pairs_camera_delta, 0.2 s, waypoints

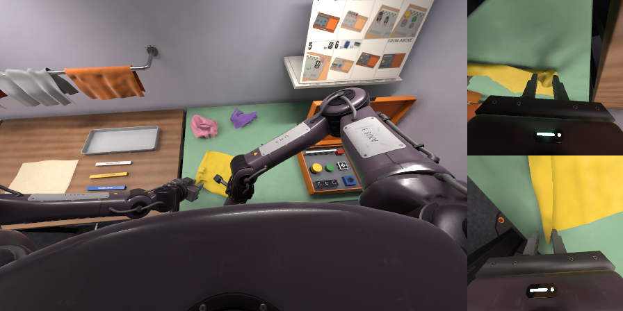R -4 190 678, -13 41 90, 48 -77 42, 26. L -164 128 703, 29 -6 96, -91 -34 25, 30. Base. Head -6 62. Camera 708, 0 -47 -88

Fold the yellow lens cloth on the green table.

R: position x=+0 y=-2 z=-5 rotation rx=+0.2 ry=+0.2 rz=+0.2 | L: position x=-1 y=+0 z=-2 | base forward=+0 left=+0 turn_left=+0.0
